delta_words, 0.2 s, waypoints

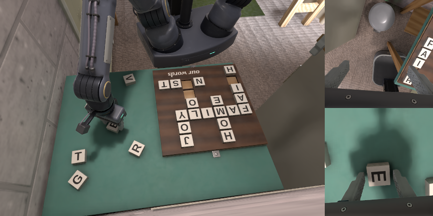R -167 587 259, 0 100 0, -93 0 37, 53. L 510 371 424, 0 100 0, -92 0 -38, 110. Base. Camera 615, 1 88 48, 100 -1 0

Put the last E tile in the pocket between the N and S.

R down 7 away 1 tipaway 0 close 18 L right 0 tipaway 0 B500500500
